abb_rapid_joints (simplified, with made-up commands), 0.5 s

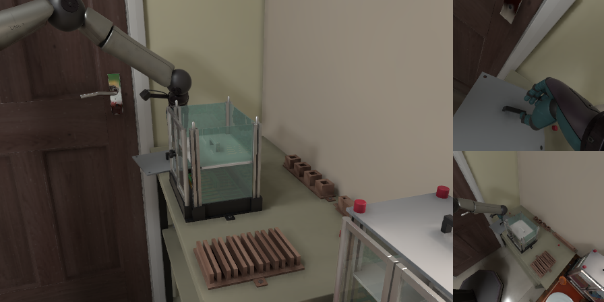R joints -28 75 -23 55 -108 -57 72, 642 298 86, 1 1 -100, 6 100 1, 26, tips 15 26 124, 21 67 126, 4 67 125, -13 68 122, -28 70 109. Torso joints 787. Base. Camera 443 -963 506, 27 90 -35, 96 -30 -1
MoveAbsJ [-27.5,74.7,-22.6,54.7,-107.5,-57.3,72.1], v10, fine, tool0;
g_MoveTo 26.3;
Set_thumb [14.8,26.1,124.2];
Set_index [20.6,67.3,125.8];
Set_middle [4.0,67.3,125.2];
Set_ring [-12.6,68.1,121.9];
Set_little [-28.0,70.0,109.3];
Set_torso [787.3];
Set_base [0.0,0.0,0.0];

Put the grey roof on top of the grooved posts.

MoveAbsJ [-25.1,82.3,-23.2,41.8,-112.3,-67.1,68.8], v150, fine, tool0;
g_MoveTo 26.4;
Set_thumb [14.7,26.2,124.2];
Set_middle [4.1,67.1,125.1];
Set_little [-27.9,69.9,109.3];
